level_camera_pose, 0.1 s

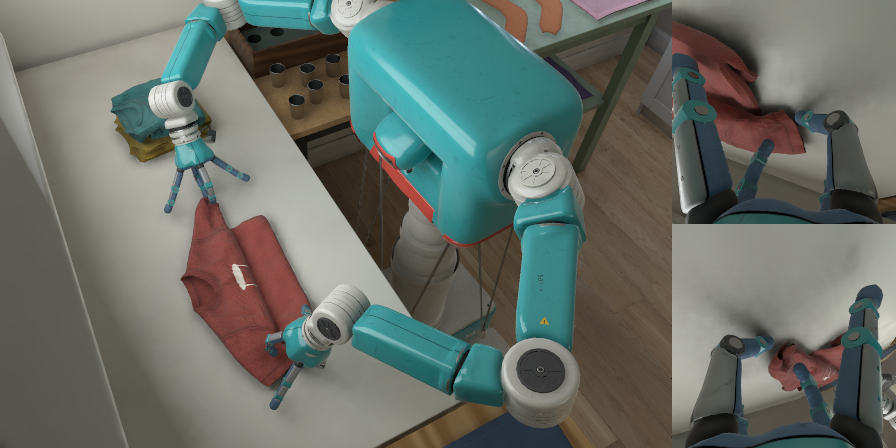R -265 996 847, 28 83 -48, 42 -55 -72, 35, tips 0 -24 123, 90 0 114, 0 25 123, -90 0 114. L -77 992 473, -43 90 10, 87 44 -21, 37, tips 0 25 123, 97 0 108, 0 -25 123, -90 0 114. Base. Camera 1799, 1 79 61, 100 -1 0
R434749462528583452542445428035t500500500i500500500m500500500r500500500 L481748368457590510587544479037t500500500i500500500m500500500r500500500 B500500500

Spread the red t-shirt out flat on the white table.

R434747462527584452542445428038t500498500i504500497r498500498 L481747368458590510588543479037m500499500r496500497
